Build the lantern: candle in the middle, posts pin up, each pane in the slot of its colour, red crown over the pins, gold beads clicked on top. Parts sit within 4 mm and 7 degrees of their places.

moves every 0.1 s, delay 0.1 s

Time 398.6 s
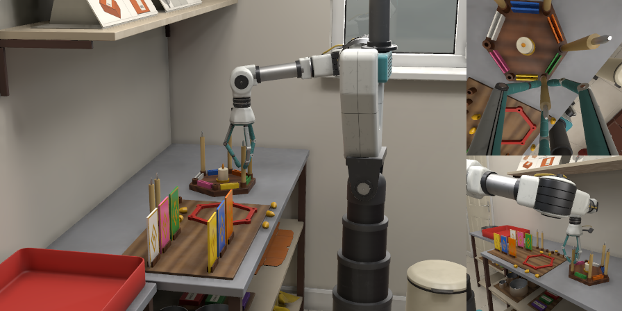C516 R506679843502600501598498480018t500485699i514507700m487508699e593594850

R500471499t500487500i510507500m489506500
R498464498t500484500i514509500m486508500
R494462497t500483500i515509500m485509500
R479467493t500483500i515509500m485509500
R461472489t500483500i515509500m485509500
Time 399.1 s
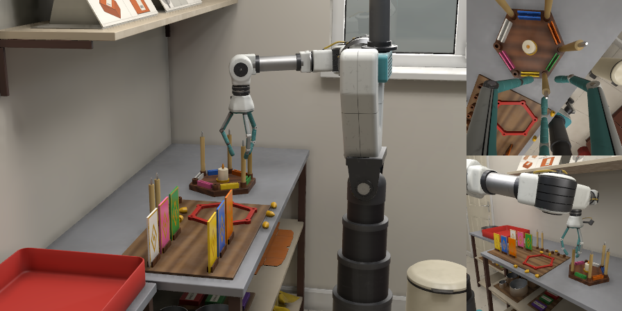C516 R505668843501600501598499480059t500464699i531517700m470518700e593592850

R442479483t500489500
R430484476m494503500
R428487464
R433489452
R442490440501500501500
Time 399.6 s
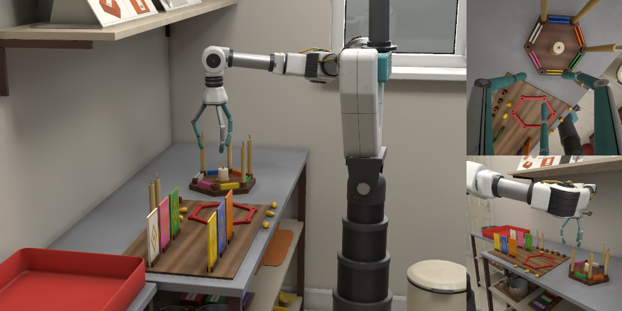C516 R481661834502600500598498480087t500450699i543525700m457525700e571597847

R450490431
R458490425
R462491422500500501500
R465491421
R466492420499500501500
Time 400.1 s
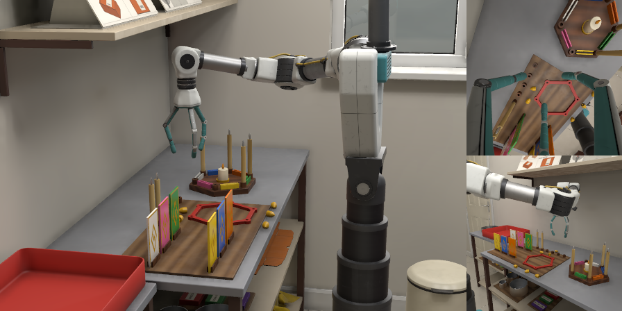C516 R460657803501600501598499480087t500450699i543525700m457525700e541600833

R466491420
R466492421
R468495423500500501500
R470498428
R477504442
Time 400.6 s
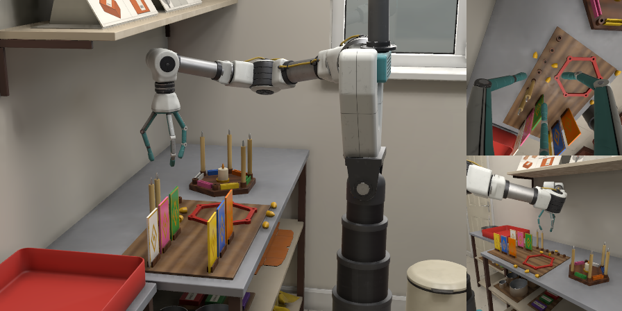C516 R446655772501600500598499480087t500450699i543525700m457525700e522600815

R483508459
R491508477500500501500
hold
hold
hold
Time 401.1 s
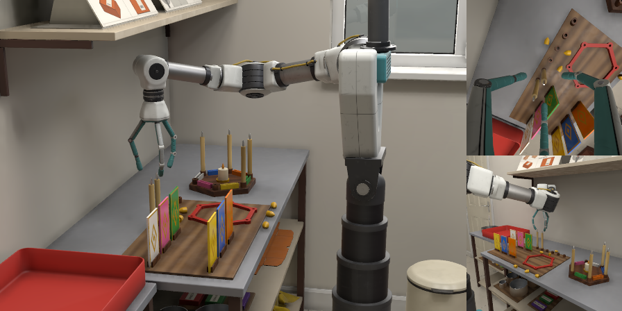C516 R442658762500600500598500480087t500450699i543525700m457525700e516601808

hold
R501513500t500503500i497499500m502499500
R501530500t500508500i493496500m507496500
R501549501t500512500i490494500m510494500
R501558500t500512500i490494500m510494500
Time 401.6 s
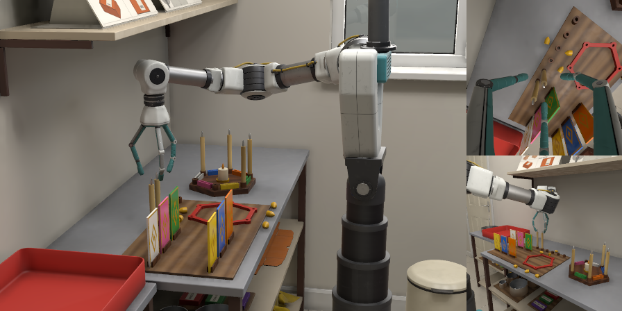C516 R442663762500600500598500480077t500456699i539522700m461523700e517603808

R501554499t500512500i489494500m510494500
R502545499t500512500i489494500m511494500
R501528499t500506500i495497500m505497500
Rt500505499i493496498m507496498
Rt500502500i498499500m502499500
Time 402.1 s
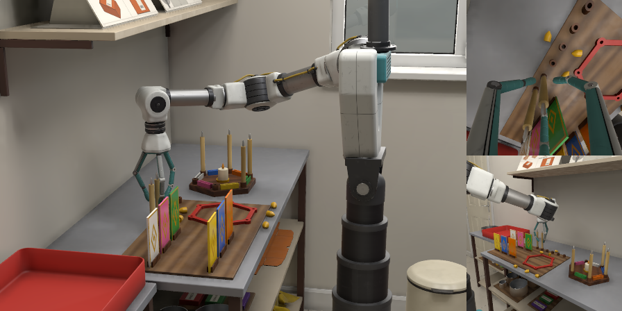C516 R442682762500600500598500480044t500472699i525514700m475515700e519611807

Rt500503499i496498499m504498499
Rt500508498i490494497m510494497
Rt500500501i499499500m501499500
Rt500503502i496498502m504498502
Rt500503501i496498501m504498501
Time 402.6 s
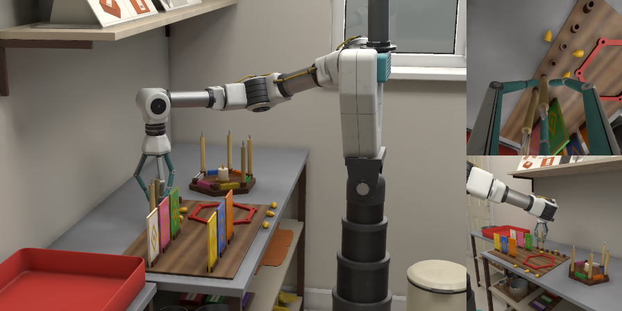C516 R442683762500600500598500480030t500477699i518510698m482510698e519612806

Rt500505501i496498502m504498502
Rt500506500i495497500m505497500
Rt500506500i496497500m505497500
Rt500507499
hold
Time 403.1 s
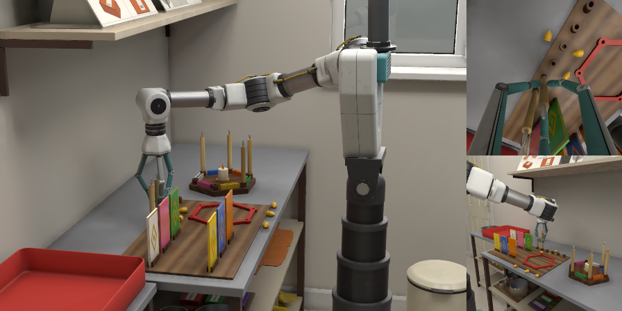C516 R442683762500600500598500480014t500486700i511506700m489507700e519612806

Rt500506500i497498500m503498500
Rt500507499i495497499m505496499
Rt500507499i493497499m506495499
Rt500507497i492496498m507494497
Ri492495498m508493497
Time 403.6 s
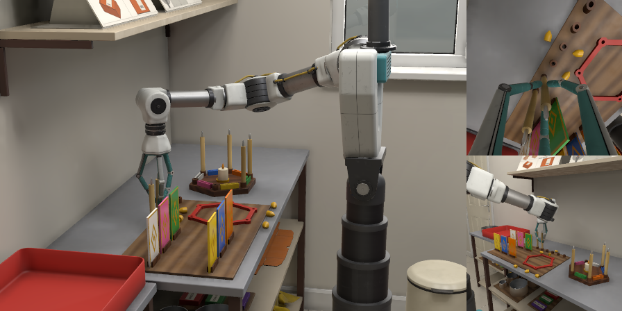C516 R442683762500600500598500480012t500489700i511507701m489507701e519612806

Rt500506497i492494496
hold
R501497499
R501486498
R501474500
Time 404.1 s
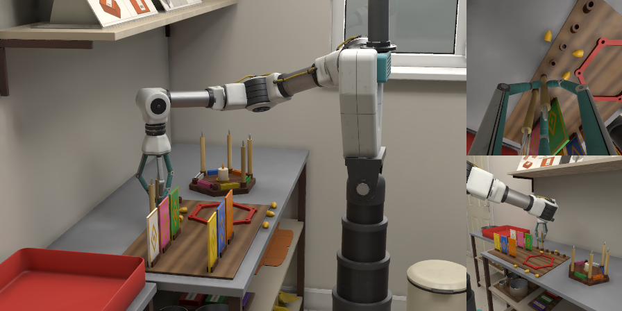C516 R442682762500600500598500480011t500488700i510506700m489506701e519612807

R502465507
R506463519
R511468540
R516475560
R520485574
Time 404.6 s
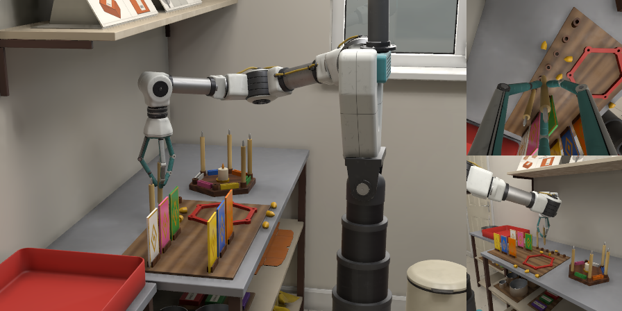C516 R444670770500600500598500480011t500488700i510506700m489506701e521607811

R522492582
R522497585
R522500586
R522501586
R523501586
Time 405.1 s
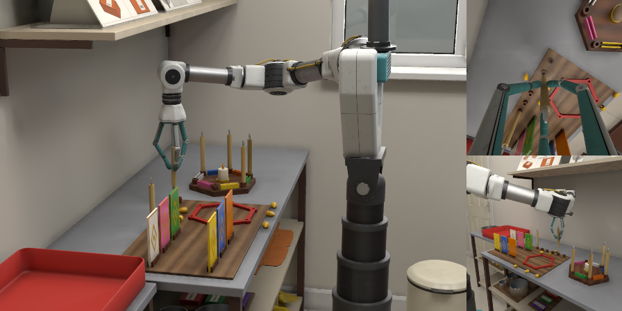C516 R452668804500600500598500480011t500488700i510506700m489506701e536603828

R523501586
R523502585
R522504583
R521507577
R517510562
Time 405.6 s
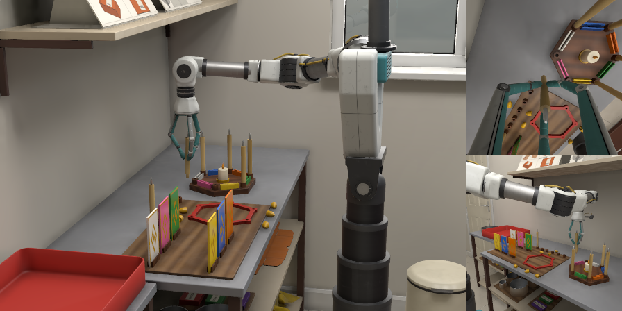C516 R461670838500600500598500480011t500488700i510506700m489506701e549600838

R513513545
R508510525
hold
hold
hold
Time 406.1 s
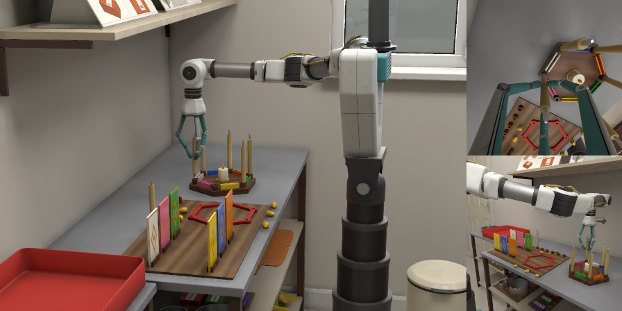C516 R465674854500600500598500480011t500488700i510506700m489506701e554599840

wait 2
R500499499
R499498500498500498500
R498498500496500497500
R499498500496500497500
R500500499
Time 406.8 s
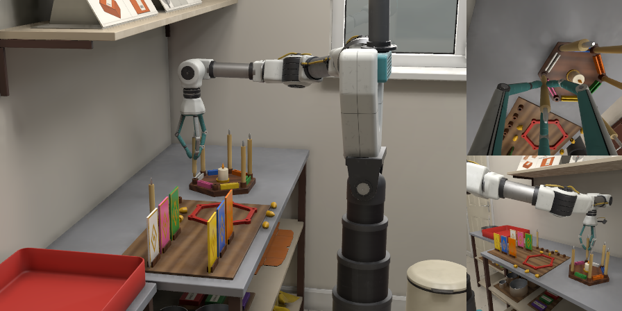C516 R464674854502600497598497480011t500488700i510506700m489506701e552599839

R501501499
R501503499
R501504498
R501505499
R501505498
